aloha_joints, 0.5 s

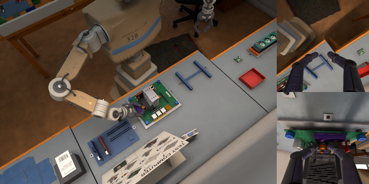R joints 97 69 -123 103 -29 28 -40, 370 -275 859, 11 71 -70, -99 16 1, 23, tips 0 -20 146, 0 20 147. L joints 132 54 -113 130 -84 24 28, 305 332 992, 1 0 -100, 70 71 1, 24, tips 0 21 146, 0 -20 147. Torso joints 470. Base. Camera 725 -516 1866, -39 27 -88, 68 72 -8
[2.311, 0.939, -1.972, 2.262, -1.460, 0.422, 0.482, 0.19, 0.000, 0.021, 0.146, 0.000, -0.020, 0.147, 1.685, 1.204, -2.141, 1.806, -0.511, 0.496, -0.704, 0.18, 0.000, -0.020, 0.146, 0.000, 0.020, 0.147, 0.470, 0.000, 0.000, 0.000]

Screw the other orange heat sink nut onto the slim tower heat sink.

[2.309, 0.938, -1.973, 2.258, -1.460, 0.421, 0.480, 0.19, 0.000, 0.021, 0.146, 0.000, -0.020, 0.147, 1.632, 1.148, -2.108, 1.751, -0.453, 0.519, -0.681, 0.19, 0.000, -0.020, 0.146, 0.000, 0.020, 0.147, 0.470, 0.000, 0.000, 0.000]
